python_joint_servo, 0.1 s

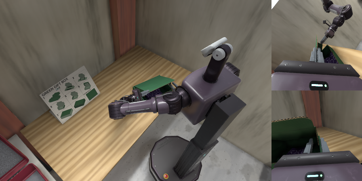R joints 1 36 -81 101 81 -5 28, 413 -139 917, 100 -2 -3, -2 -100 -6, 26. L joints 70 61 -127 93 33 60 9, 406 126 987, -2 -100 0, -54 1 -84, 2. Torso joints 808. Base. Camera -292 684 2073, 54 -34 -77, -52 -85 1
right.servo_j([0.025, 0.620, -1.406, 1.758, 1.406, -0.084, 0.492])
right.gripper.move(0.026)
left.servo_j([1.226, 1.058, -2.208, 1.615, 0.571, 1.044, 0.152])
left.gripper.move(0.002)
torso.move(0.808)
base.move(0.000, 0.000, 0.000)

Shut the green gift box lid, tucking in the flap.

right.servo_j([0.021, 0.683, -1.438, 1.815, 1.399, -0.089, 0.484])
left.servo_j([1.221, 1.056, -2.205, 1.611, 0.574, 1.046, 0.154])
left.gripper.move(0.000)
